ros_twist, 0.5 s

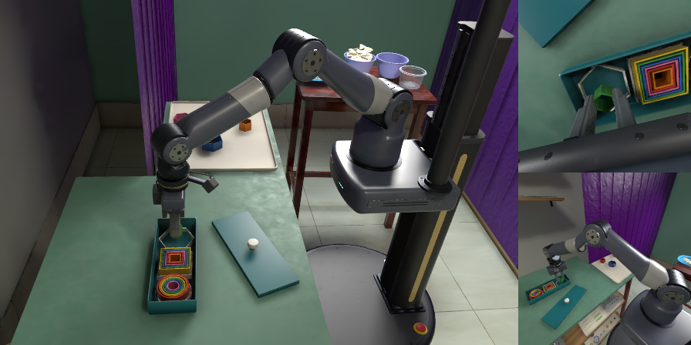R 629 261 52, 1 0 -100, 1 100 0, 25. Base. Camera 581 1075 754, -14 -82 -56, -99 13 6

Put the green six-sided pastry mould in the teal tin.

twist: {linear: {x: 0.000, y: 0.001, z: -0.021}, angular: {x: 0.00, y: 0.00, z: 0.00}}
gripper: {position: 0.016}
cmd_vel: {linear: {x: 0.000, y: 0.000}, angular: {z: 0.000}}
